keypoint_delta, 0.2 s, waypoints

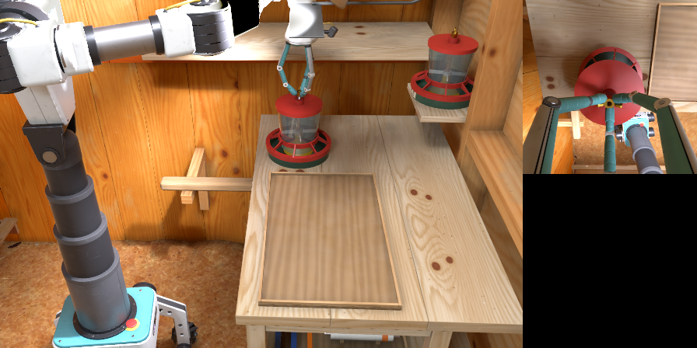R 91 642 1329, 0 100 0, -54 0 -84, 11, tips 0 -12 199, 9 5 198, -11 6 199. Base. Camera 840, -1 57 82, 100 2 0

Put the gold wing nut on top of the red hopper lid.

R500503500495500490506500508t500515495i483489492m519486491 B500500500
